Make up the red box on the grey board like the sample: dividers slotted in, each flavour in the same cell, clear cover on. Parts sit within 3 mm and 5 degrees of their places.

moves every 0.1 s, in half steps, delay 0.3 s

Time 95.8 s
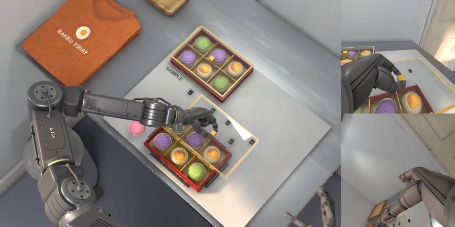C566 R563799321445503584583495555081t513490603i518589604m503590605r489590602l476588586e538853227 L511857388554570453434501425005t513473604i513449605m505463552r491465547l482465543e400812394

L456518485499504501500
L476514490
L489510494
hold
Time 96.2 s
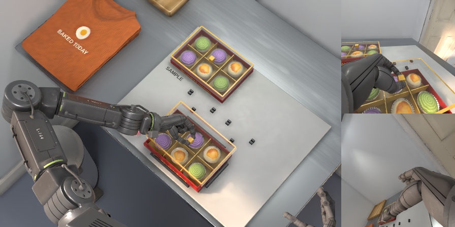C566 R563799321445503584583495555081t513490603i518589604m503590605r489590602l476588586e538853227 L496859384554570452433501426005t513473604i513449605m505463552r491465547l482465543e388801390

hold
hold
hold
hold
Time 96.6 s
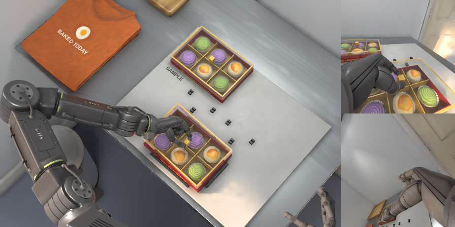C566 R563799321445503584583495555081t513490603i518589604m503590605r489590602l476588586e538853227 L494860383553570451432500427005t513473604i513449605m505463552r491465547l482465543e387800389

L500500497500498500500
L500502497499496499500
L499504499
L499508499499496499500
L497510497
L499512496
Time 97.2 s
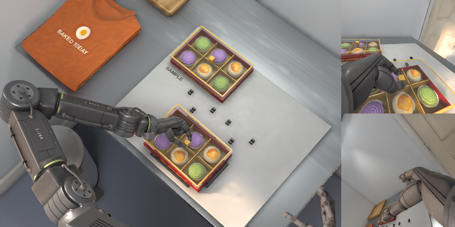C566 R563799321445503584583495555081t513490603i518589604m503590605r489590602l476588586e538853227 L494861383554569452433500426005t513473604i513449605m505463552r491465547l482465543e387800389

L497514497
L499514499
L499512499
L500510497t501495499i501505499
